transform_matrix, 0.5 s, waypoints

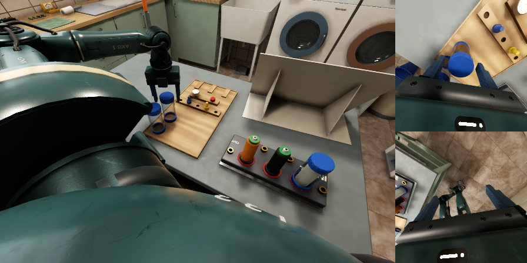R 327 -336 294, 1 -1 -100, -38 -92 1, 110. L 324 527 118, 0 1 -100, 79 -62 -1, 74. Base. Head 50 49. Camera 80 59 518, 42 50 -76, 76 -65 0
right matrix: 0.924 -0.383 0.011 0.327 -0.383 -0.924 -0.011 -0.336 0.014 0.006 -1.000 0.294; gripper: 0.110
left matrix: 0.618 0.786 -0.004 0.324 0.786 -0.618 0.006 0.527 0.002 -0.007 -1.000 0.118; gripper: 0.074
base: 0.000 0.000 0.000
head: 0.865 0.859

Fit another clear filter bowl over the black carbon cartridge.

right matrix: 0.926 -0.378 0.009 0.327 -0.378 -0.926 -0.009 -0.335 0.012 0.005 -1.000 0.294
left matrix: 0.631 0.776 -0.006 0.324 0.776 -0.631 0.001 0.528 -0.003 -0.005 -1.000 0.117; gripper: 0.044
head: 0.863 0.859
